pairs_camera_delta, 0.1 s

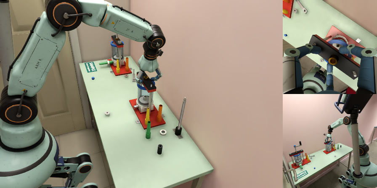R 18 -77 1014, -14 60 79, 35 78 -52, 52, tips 0 -33 134, 30 17 134, -29 17 134. Base. Camera 741, 3 -80 -60

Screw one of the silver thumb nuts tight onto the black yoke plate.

position x=+0 y=-4 z=-3 grip=-1 thumb thumb_x=+0 thumb_y=-1 thumb_z=+0 index index_x=+0 index_y=+0 index_z=+0 middle middle_x=+0 middle_y=+0 middle_z=+0 | base forward=+0 left=+0 turn_left=+0.0
